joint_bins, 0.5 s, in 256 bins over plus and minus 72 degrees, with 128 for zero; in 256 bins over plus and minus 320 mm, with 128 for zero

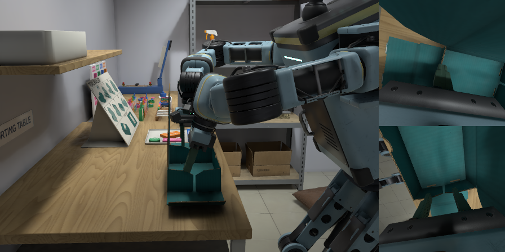R joints 116 33 -105 109 86 -75 -15, 452 -124 80, 0 1 -100, 100 3 0, 51. L joints 108 32 -100 117 -122 80 -89, 469 106 77, 33 0 -94, 2 -100 0, 0. Torso joints 420. Base. Camera 476 1060 439, -1 -97 -25, -100 1 -1

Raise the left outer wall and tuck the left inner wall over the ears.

128 128 128 129 128 128 129 119 132 139 133 135 138 127 122 0 128 128 128 128
